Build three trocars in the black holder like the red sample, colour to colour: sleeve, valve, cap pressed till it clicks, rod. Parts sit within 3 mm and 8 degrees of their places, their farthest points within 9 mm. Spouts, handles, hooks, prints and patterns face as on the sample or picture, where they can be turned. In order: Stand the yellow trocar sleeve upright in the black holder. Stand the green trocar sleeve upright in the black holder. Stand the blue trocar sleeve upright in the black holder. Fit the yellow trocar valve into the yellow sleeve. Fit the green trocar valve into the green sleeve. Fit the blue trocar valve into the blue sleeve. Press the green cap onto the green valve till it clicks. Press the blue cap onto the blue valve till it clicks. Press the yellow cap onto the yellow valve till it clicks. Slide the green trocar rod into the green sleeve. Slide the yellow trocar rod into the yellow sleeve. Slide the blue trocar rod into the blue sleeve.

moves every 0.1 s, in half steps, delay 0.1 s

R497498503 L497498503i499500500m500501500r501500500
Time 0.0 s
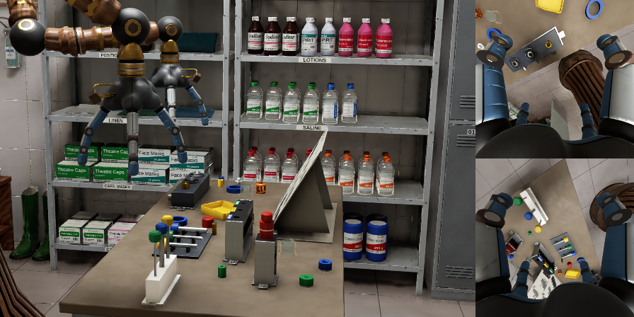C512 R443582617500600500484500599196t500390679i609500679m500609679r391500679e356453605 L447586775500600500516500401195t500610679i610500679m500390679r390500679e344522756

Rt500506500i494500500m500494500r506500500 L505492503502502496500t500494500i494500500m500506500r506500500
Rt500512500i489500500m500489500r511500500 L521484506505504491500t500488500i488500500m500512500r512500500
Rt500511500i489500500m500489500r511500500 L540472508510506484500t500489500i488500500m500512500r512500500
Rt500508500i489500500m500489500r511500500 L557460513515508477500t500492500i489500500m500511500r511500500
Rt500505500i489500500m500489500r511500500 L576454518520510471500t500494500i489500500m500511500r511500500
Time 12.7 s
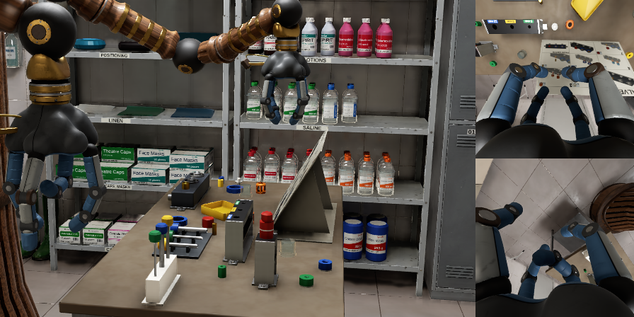C512 R433581497500600500513500599046t500409679i530500679m500474613r470500679e339465512 L533572707501600499440501580045t500532679i532500678m500468679r468500679e461536777

Re503518503 Le513518494
Re503520503 Le515514496
Re503522503 Le516508500
Re503522503 Le515504503
Re503520503 Le515502506
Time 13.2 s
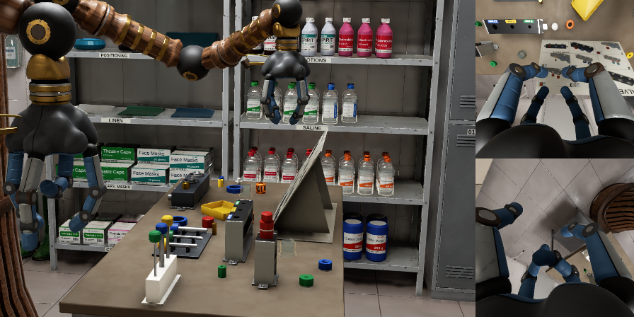C512 R433581496500600500514500599046t500409679i530500679m500474613r470500679e337469514 L533571707501600499440501580045t500532679i532500678m500468679r468500679e464541777

Re504520505 Le514502504
Re504520505 Le514504501
Re504522505 L497500503e514506501
Re504520505 Le511504501
R497500503e504516502 Le510502500
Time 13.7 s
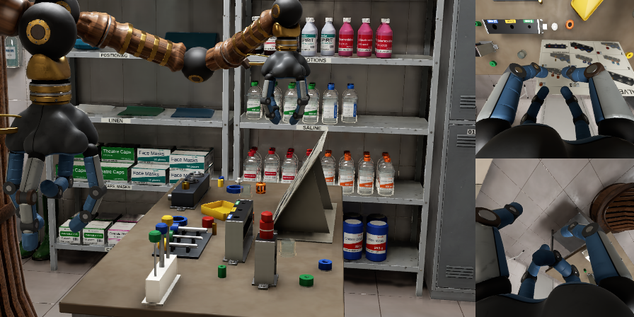C512 R433581497500600500513500599046t500409679i530500679m500474613r470500679e336474515 L533572707501600500440501580045t500532679i532500678m500468679r468500679e468542780

Re506514501 Le509500498
Re506514501 Le506500498
Re507512499 L500500503e506500498
hold
Re507508499 Le505500496
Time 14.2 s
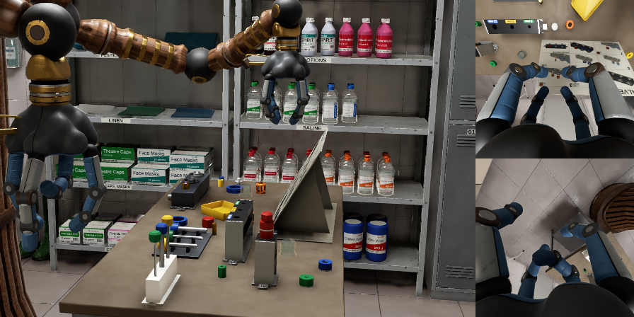C512 R433581497500600500513500599046t500409679i530500679m500474613r470500679e335477516 L533572707501600500440501580045t500532679i532500678m500468679r468500679e469543781

L497500503
hold
hold
hold
R502484506 L497484505t500497499i499500500m500502500r501500500e505476506
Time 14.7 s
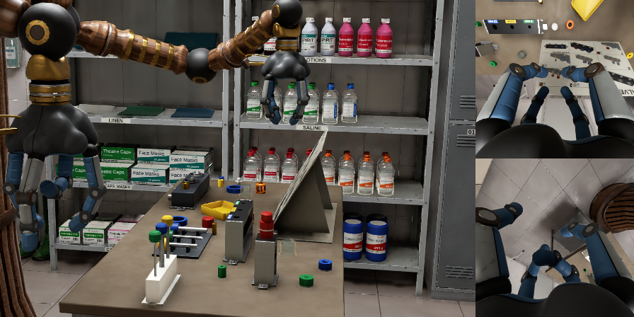C512 R432581497500600500513500599046t500409679i530500679m500474613r470500679e335477517 L533572707501600499440501580045t500532679i532500678m500468679r468500679e470543781

R510472512499496498500 L495472512t500494499i496500500m500505500r505500500e505452522
R531476532497492497500 L484484541500498500500t500495500e489448556
R556490553496492495500 L471508572500496500500t500496500i496500500m500505500r505500500e470450587
R572500565496490495500 L468526591498494501500t500497500i496500500m500504500r504500500e456450601
R578504570493488495500 L466538595498494501500t500499499i498500499m500503499r502500499e449450599
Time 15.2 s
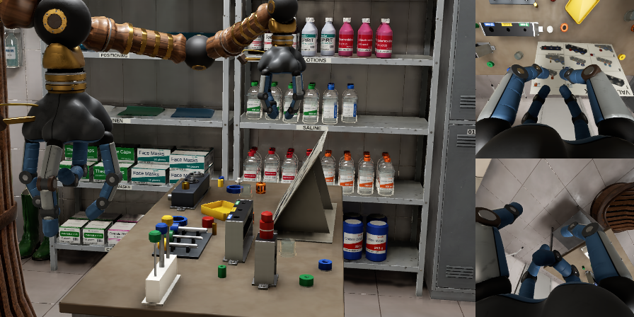C512 R440577503502600499509501600046t500409679i530500679m500474613r470500679e339475517 L529569715502600500439501579034t500526679i528500679m500472679r472500679e467532793

R580510569495486494500 L464544594498494501500t500494497i491500496m500510495r510500495e444452592
R580512569495484494500 L462546596498492501500t500500501i499500500m500501499r501500499e441484579
R577512569494484492500 L464544594498492501500t500496499i494500498m500506498r506500498e439514568
R578514570492484491500 L465546593498494501500t500493496i490500495m500510495r510500495e437526562
R578514570492482491500 L464546594500492503500t500501501i502500502m500497502r497500502
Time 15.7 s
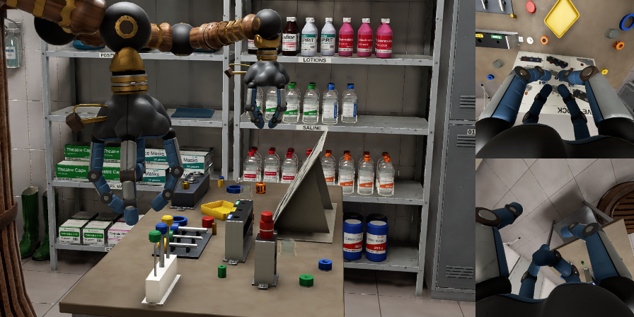C512 R461580520507600494497506600046t500409679i530500679m500474613r470500679e359476516 L521580739501600500434501575025t500523678i523500677m500479677r478500676e450525818

R578514570492480491500e579516505 L464546594501490502500
R577514572494480489500e580514509 L464546592500492500500i507500504
R572516573494480489500e580516512 L464544592500492500500t500502501
R568518576491480489500 L464544592501490502500
R561518582491480489500 L465544590501490502500
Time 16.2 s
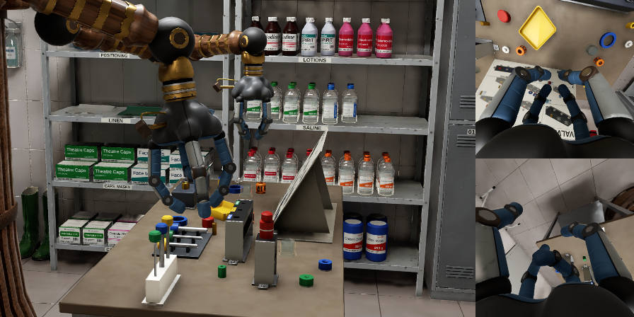C512 R485585541517598490478514596046t500409679i530500679m500474613r470500679e379480518 L511595767501600499428501569027t500524679i524500679m500476678r476500678e429533834

R554520588491478489500e573518520 L465544590500492500500
R546520591491478489500e571514524 L464544592500492500500e432518527
R533520597491476489500e566516524 L464544592500490500500e435514525
R521522599491476489500e560516523 L464546592503490500500
R508524602493476488500e559520524 L464544589503492500500
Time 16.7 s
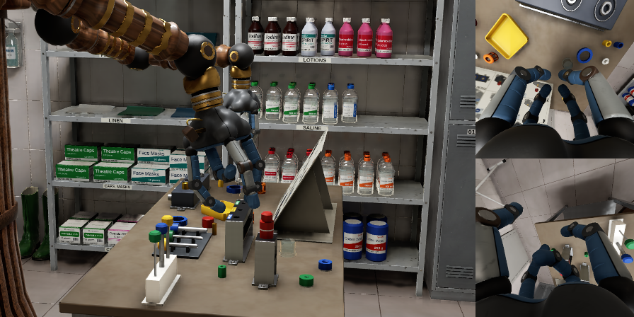C512 R500590563527595486462524589046t500409679i530500679m500474613r470500679e399483523 L502606790500600499423501563028t500524679i524500679m500476678r476500678e409539843

R497522603493478488500e553518524 L466542588500492500500
R481522600492478491500 L465544590500492500500
R472522598492476491500 L464544589502492499500
R462522596491476489500 L464544589502492499500
R452522593491478489500 L466548585501494502500e460514502
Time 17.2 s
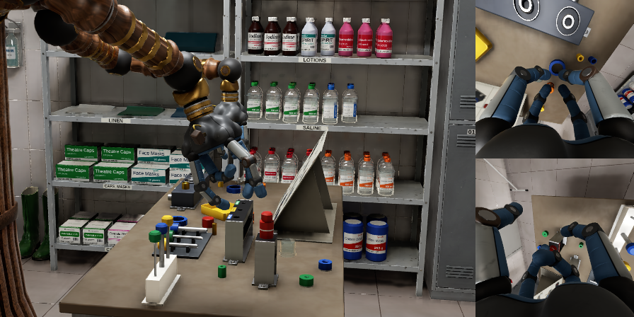C512 R499597594541590486444537574046t500409679i530500679m500474613r470500679e412488530 L492621818500600499417501556028t500524679i524500679m500476678r476500678e391545847

R446520588492478491500 L472550570501494502500e473512499
R440520585492478491500 L479550553502494499500e479518496
R436520583492478491500 L486542530502496499500e491520495
R435520582494478492500 L495528509503496500500e503514495
R434522580494478492500 L497512500
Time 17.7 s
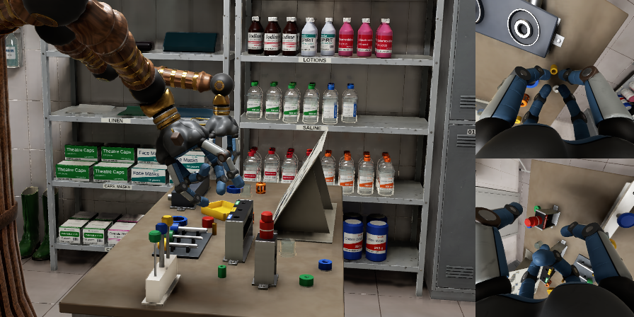C512 R484603620553584489434549558046t500409679i530500679m500474613r470500679e425497537 L485635836500600499414501552028t500524679i524500679m500476678r476500678e382550846

R434526580491480492500 L497502497
R435530579491482492500
R435534579494482492500
R438540576495482494500
R440546575495484494500
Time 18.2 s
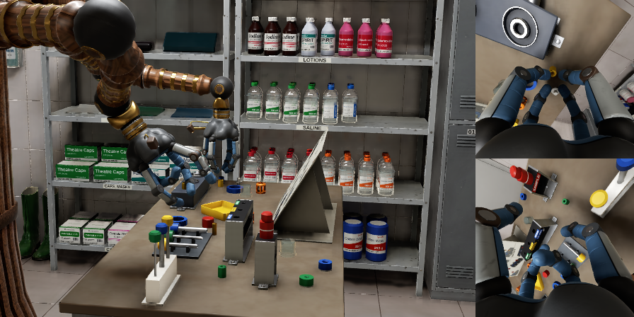C512 R467610643561579494429558540046t500409679i530500679m500474613r470500679e442512554 L485637836500600500414500551028t500524679i524500679m500476678r476500678e382550846

R445558568494484492500e553576599
R450568559495486494500
R463572543496488495500
R476572525495488497500
R486554509495488497500
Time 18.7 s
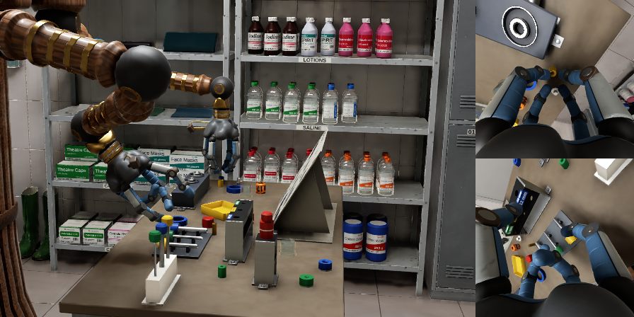C512 R454625660566576499428563528046t500409679i530500679m500474613r470500679e454534578 L485637836500600500414500551028t500524679i524500679m500476678r476500678e382550846

R494534499497492497500
R497514497499496498500
R499504498500498500500
hold
R499498498
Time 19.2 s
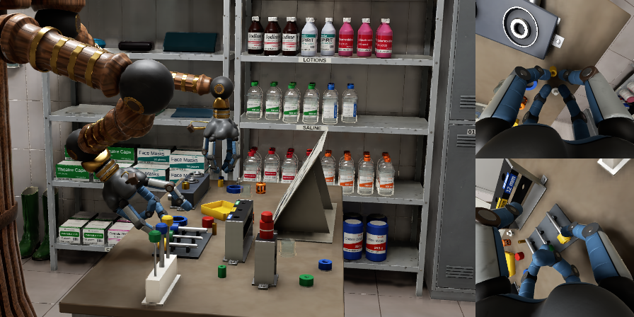C512 R452636662568573501428566520046t500409679i530500679m500474613r470500679e455539583 L485637836500600500414500551028t500524679i524500679m500476678r476500678e382550846

hold
hold
R497500497 L497496497
R498500494 L498496494
hold
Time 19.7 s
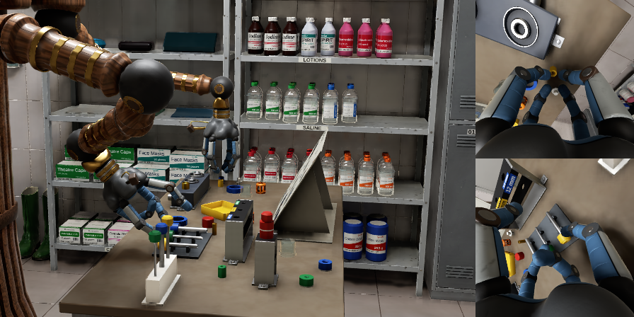C512 R452636662568574501428566520046t500409679i530500679m500474613r470500679e455539583 L485637835500600500414500551028t500524679i524500679m500476678r476500678e382550846

hold
R499516496
R499534496
R497540497
R496534498
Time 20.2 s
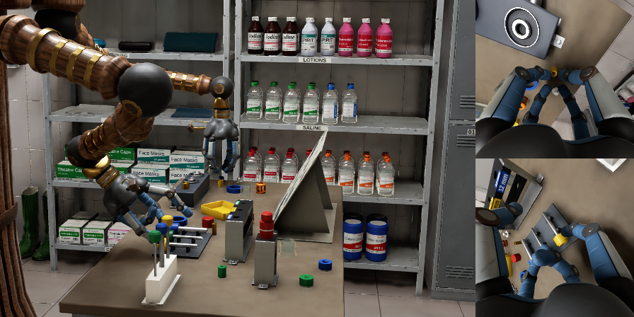C512 R453640662568574501428566520046t500409679i530500679m500474613r470500679e454541582 L485636835500600500414500551028t500524679i524500679m500476678r476500678e382550846

R499522498
R499512498
hold
R496500498
hold
hold
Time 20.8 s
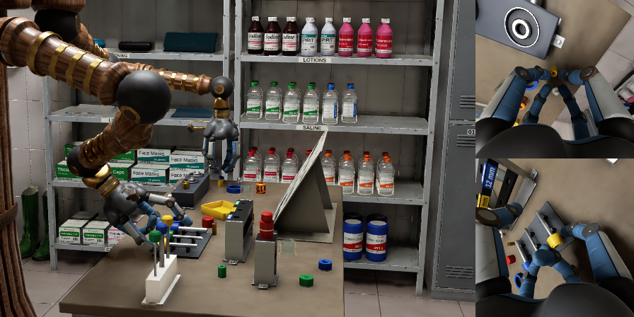C512 R453646661568574501428566520046t500409679i530500679m500474613r470500679e453544583 L485636835500600500414500551028t500524679i524500679m500476678r476500678e382550846

Ri494500500r506500500
hold
Ri494500500r506500500
Ri494500500r506500500
Ri494500500r506500500
hold
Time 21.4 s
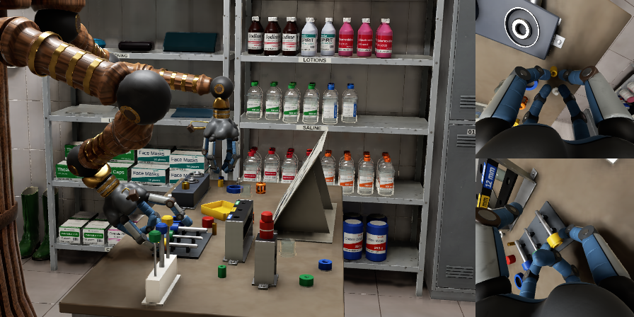C512 R453646661568574501428566520046t500409679i524500679m500474613r476500679e453544583 L485636835500600500414500551028t500524679i524500679m500476678r476500678e382550846

Ri494500500r506500500
Rr506501500
Ri493501499r507501499
Ri490502496r511502496
Ri487503494r513503494
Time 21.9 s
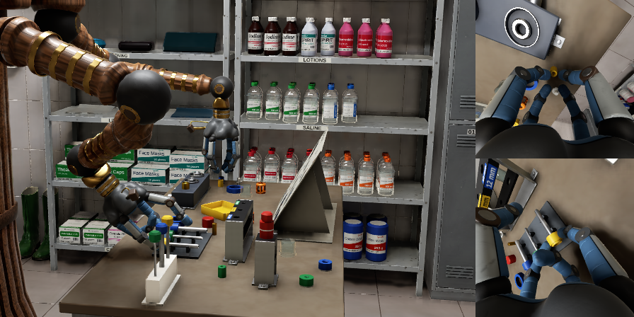C512 R453645661568574501428566520046t500409679i522499682m500474613r477499683e453544583 L485636835500600500414500551028t500524679i524500679m500476678r476500678e382550846

hold
R499500498
R499488498i495501497
R499470498i494501496
R502444499502502509500i492499496
R504422499505502519500i487498494
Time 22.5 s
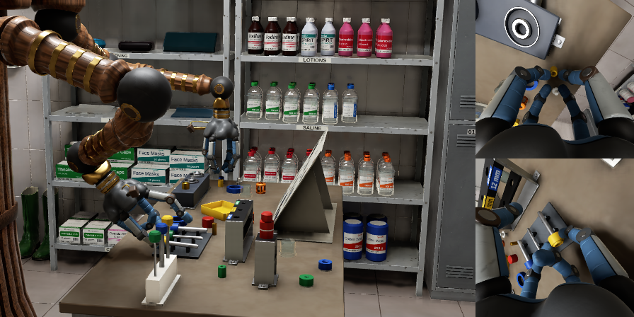C512 R453643661568574501428566520046t500409679i523501682m500474613r479502682e454542582 L485637835500600500414500551028t500524679i524500679m500476678r476500678e382550846

R513410500507502528500
R523406499508504535500i488498494
R530414502509504539500e469408417
R535422502510502541500e454450419
R544430500510502541500e463452439
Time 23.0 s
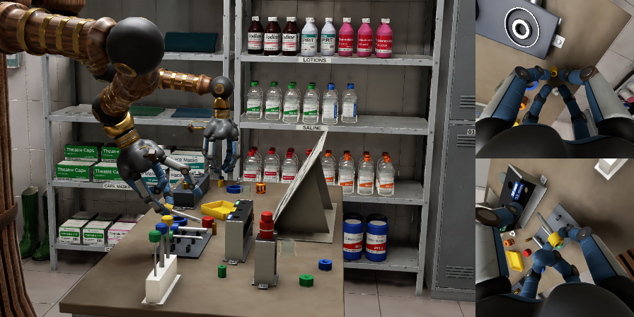C512 R457620662545589504413542526046t500409679i524499682m500474613r479502681e450517566 L485637835500600500414500551028t500524679i524500679m500476678r476500678e382550846

R552440504512504540500
R558446507512504540500 L499498498
R565452507511504542500
R570460507512504547500
R575466506512504547500
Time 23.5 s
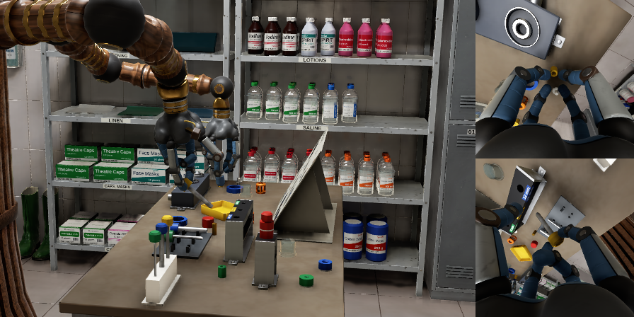C512 R470604664508599512405503531046t500409679i524499681m500474613r479502681e444506557 L485636835500600500414500551028t500524679i524500679m500476678r476500678e383550846

R575472506513504544500
R573476507511504542500
R569480508509504539500e539538566
R566484508508504535500e538528572
R565486507507504533500
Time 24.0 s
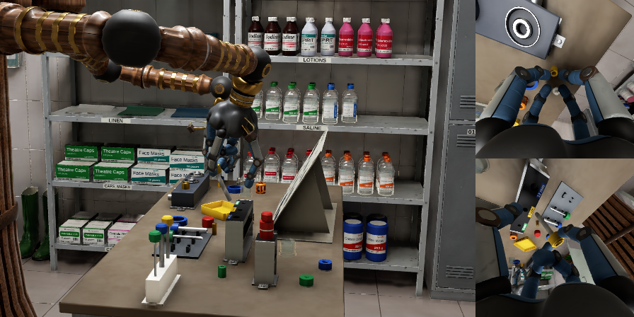C512 R488597666470593522413464533046t500409679i524498681m500474613r479502681e451516567 L485636835500600500414500551028t500524679i524500679m500476678r476500678e382550846

R559492506507504531500
R552500504506502526500
R545506502505502525500
R530514502505504525500e522530590
R511522501505502525500
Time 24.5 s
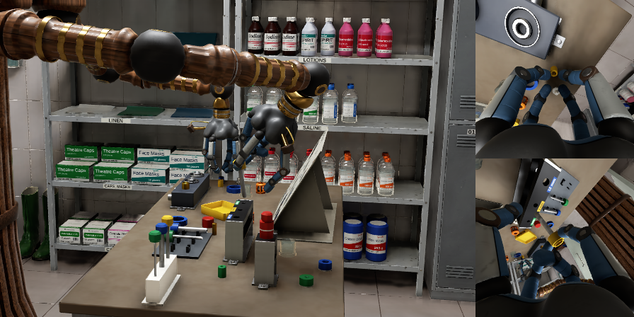C512 R506594669442576530431435531046t500409679i524498681m500474613r479502681e460525590 L485636835500600500414500551028t500524679i524500679m500476678r476500678e382550846

R500518497503500516500
hold
hold
hold
hold
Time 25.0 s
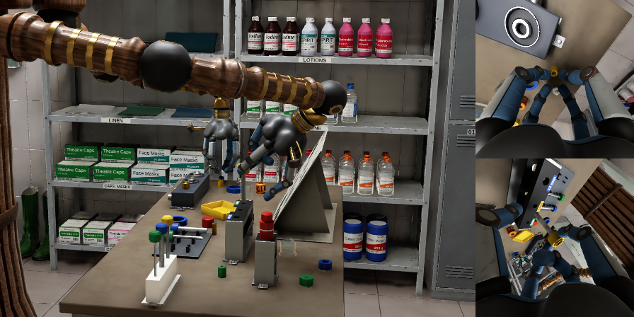C512 R507598669433567533440426530046t500409679i524498681m500474613r479502681e462530600 L485637835500600500414500551028t500524679i524500679m500476678r476500678e382550846

R489510506490500500500
R485520513481500502500
R488520510486500501500
R494516499
R496514495
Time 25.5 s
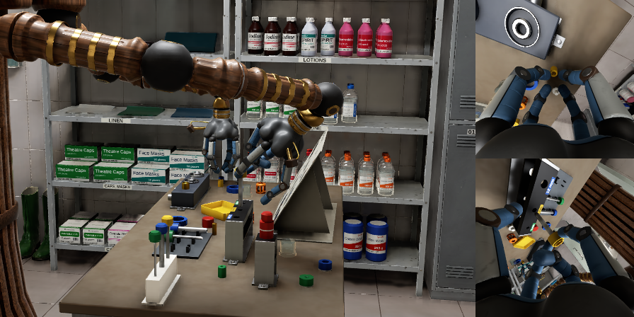C512 R506601671433569527441428536046t500409679i524498681m500474613r479502681e462530603 L485636835500600500414500551028t500524679i524500679m500476678r476500678e382550846

R497512497500500500500
R497508500
R497506500
R496504498
hold
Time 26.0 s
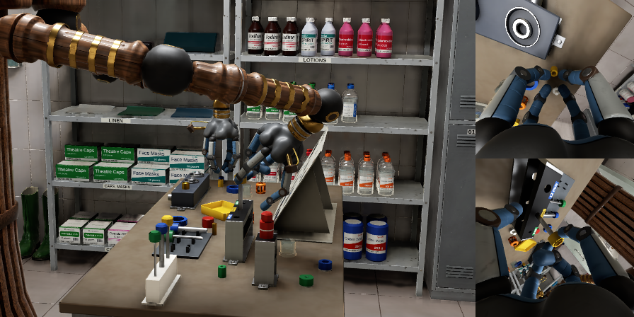C512 R506605671432569526441428537046t500409679i524498681m500474613r479502681e462532605 L485636835500600500414500551028t500524679i524500679m500476678r476500678e382550846

hold
hold
hold
hold
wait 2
R496512498
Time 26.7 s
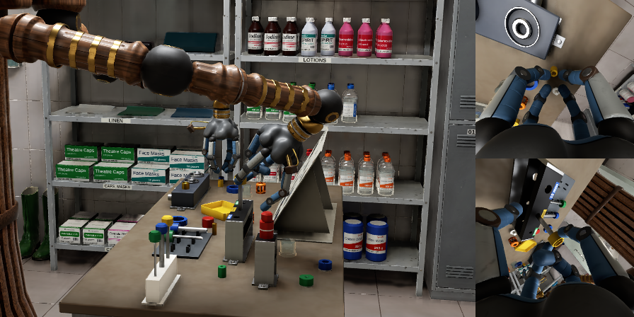C512 R506605671433569526441428537046t500409679i524498681m500474613r479502681e462532605 L485636835500600500414500551028t500524679i524500679m500476678r476500678e382550846

R496526498
R496534498e500518528
R496536498e501516530
R496536498500500500500e500520531
R496534498e498522533
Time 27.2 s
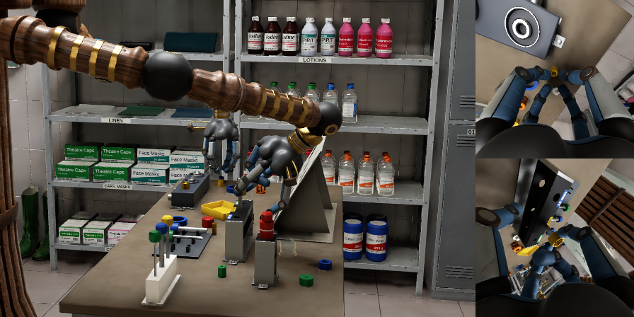C512 R505614671432569526441428537046t500409679i524498681m500474613r479502681e462536608 L485637835500600500414500551028t500524679i524500679m500476678r476500678e382550846

R496526498
R496520498
R496516498
R496514498
R497514497
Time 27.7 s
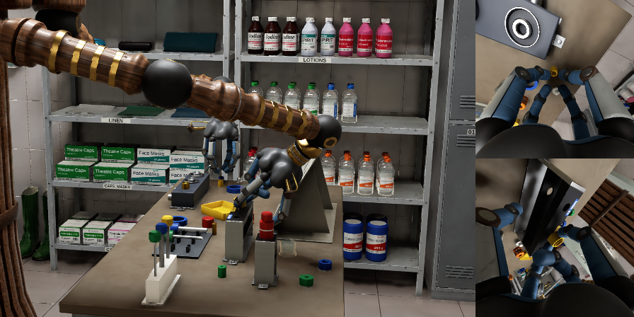C512 R505621671432569526441428537046t500409679i524498681m500474613r479502681e461540612 L485636835500600500414500551028t500524679i524500679m500476678r476500678e382550846

R496512498
hold
R496500498
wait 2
Ri505500500r494500500
Ri506500500
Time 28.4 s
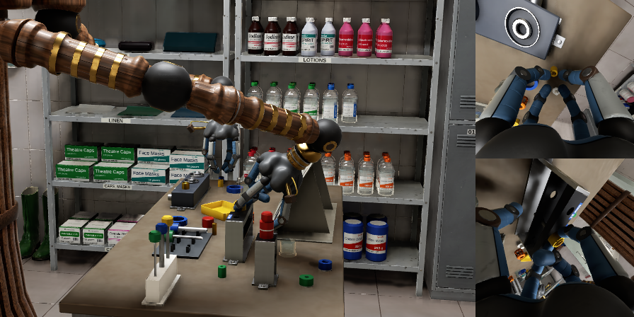C512 R506623671432569526441428537046t500409679i524499681m500474613r480504681e461542613 L485636835500600500414500551028t500524679i524500679m500476678r476500678e382550846

Ri506500500
Rr493499501
Ri499500500r492498502
Ri497500500r492497503
Rr497497502
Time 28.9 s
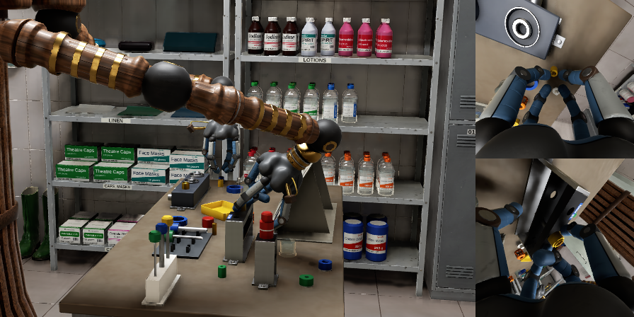C512 R506623671432569526441428537046t500409679i530499681m500474613r473504681e461542613 L485636835500600500414500551028t500524679i524500679m500476678r476500678e382550846

Ri498500500r502496501
Rr506495500
hold
Rr506494499
Rr503495500
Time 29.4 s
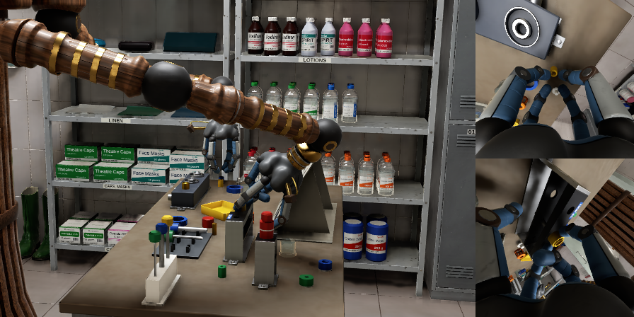C512 R506623671432569526441428537046t500409679i527499681m500474613r477503681e461542613 L485637835500600500414500551028t500524679i524500679m500476678r476500678e382550846

R495498497r499495500
R495484497r495496501
R495466497r494498500
R493438498499500493500r494502500e508462462
R489422499498498488500i501501499r495502500e504444442
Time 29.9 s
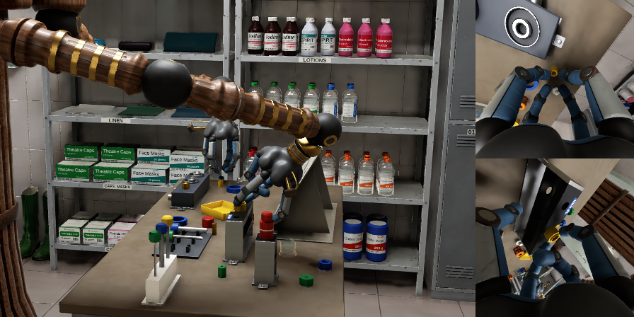C512 R505618671433569526441429537046t500409679i527499681m500474613r474500682e461540611 L485637835500600500414500551028t500524679i524500679m500476678r476500678e382550846

R479432499498498481500i504501499r496500499e501442432
R467450504498498478500
R461458503498498478500i502501499r499499499
R457470504495496475500r500500499
R448492506494496471500i500500499r501500499
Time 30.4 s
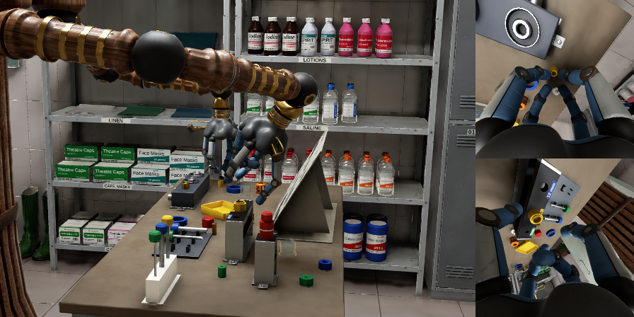C512 R500604671445581523429441538046t500409679i530500680m500474613r470500680e460525589 L485636835500600500414500551028t500524679i524500679m500476678r476500678e382550846

R438510507496496467500i500500499e480466441
R434518508495494463500r500500499e481460448
R431528507493494457500e484462461
R428536507492492452500e488464473
R431538507494492451500e495446491
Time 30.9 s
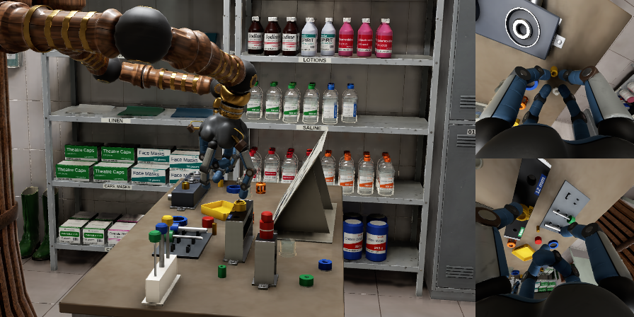C512 R483609674480597514410477536046t500409679i529500679m500474613r470500679e454514573 L485636835500600500414500551028t500524679i524500679m500476678r476500678e382550846

R434540508493494454500e504448512
R438538507493494457500e512470527
R441540507493492457500e516504536
R443542506493492457500e521530548
R441546507493494457500
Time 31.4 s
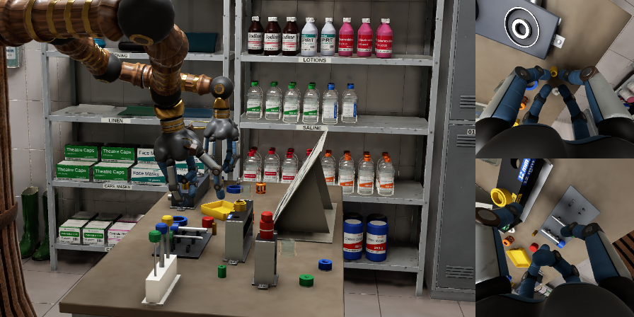C512 R467620676523597507406520529046t500409679i530500679m500474613r470500679e456505577 L485637835500600500414500551028t500524679i524500679m500476678r476500678e382550846

R444550507492494455500
R445556506491494451500
R458552506492494452500
R477540503493494457500
R492524499494496471500
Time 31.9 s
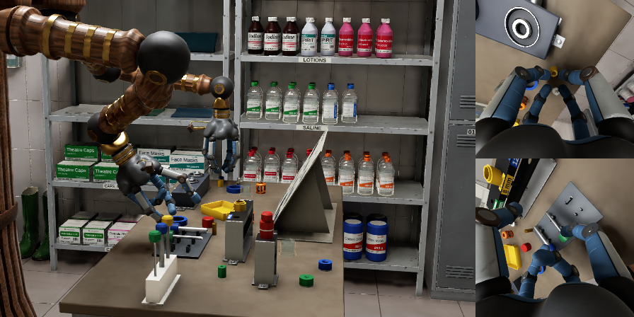C512 R455634678561579504422559521046t500409679i530500679m500474613r470500679e462526597 L485636835500600500414500551028t500524679i524500679m500476678r476500678e383550846

R497510497497500487500
hold
hold
hold
hold
hold
